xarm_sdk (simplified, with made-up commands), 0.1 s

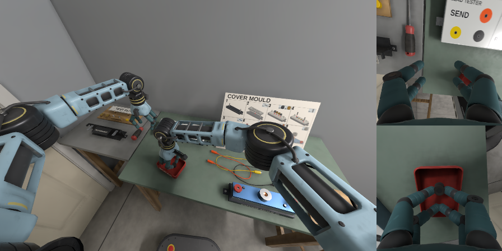R 430 121 45, 0 1 -100, -88 47 0, 13, tips 18 -14 130, 19 15 130, -19 5 126, -19 -5 127. L 566 267 147, 0 0 -100, -3 -100 0, 55, tips 19 36 131, 19 -36 131, -19 -36 131, -19 36 131. Base. Camera 136 10 590, 71 7 -70, 10 -100 0
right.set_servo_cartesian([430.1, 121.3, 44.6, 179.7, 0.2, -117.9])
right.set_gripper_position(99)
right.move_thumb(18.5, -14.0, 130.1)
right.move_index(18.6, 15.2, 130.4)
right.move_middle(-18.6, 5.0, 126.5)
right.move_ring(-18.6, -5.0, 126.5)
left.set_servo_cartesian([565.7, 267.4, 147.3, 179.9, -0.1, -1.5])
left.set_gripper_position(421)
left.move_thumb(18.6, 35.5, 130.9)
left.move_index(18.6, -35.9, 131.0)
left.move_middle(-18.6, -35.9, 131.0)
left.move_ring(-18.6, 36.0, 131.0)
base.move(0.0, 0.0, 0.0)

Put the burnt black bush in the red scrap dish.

right.set_servo_cartesian([430.3, 121.2, 35.9, 179.8, 0.2, -117.9])
right.set_gripper_position(0)
right.move_thumb(18.5, 8.1, 119.7)
right.move_index(21.6, -20.7, 107.4)
right.move_middle(-18.6, -17.8, 111.6)
right.move_ring(-18.6, 17.8, 111.6)
left.set_servo_cartesian([565.5, 267.5, 147.4, 179.8, -0.1, -1.5])
left.set_gripper_position(423)
left.move_thumb(18.7, 36.3, 130.8)
left.move_index(18.6, -36.4, 130.7)
left.move_middle(-18.6, -36.0, 130.9)
left.move_ring(-18.6, 36.4, 130.8)
